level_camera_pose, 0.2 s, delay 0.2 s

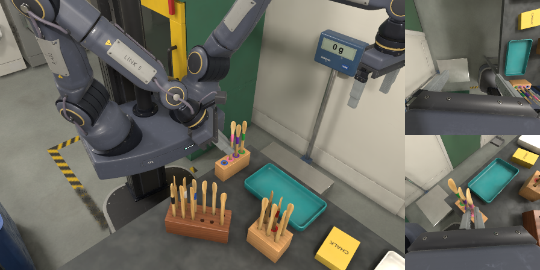R 69 575 601, 64 77 -2, -2 -1 -100, 7. L 408 433 640, 0 100 0, -85 0 -52, 110. Camera 666, 0 66 75, 100 0 0
R517644400564577498498499400007 L602608410500600500415500448110

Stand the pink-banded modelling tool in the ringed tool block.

R517649400564577498498499400022
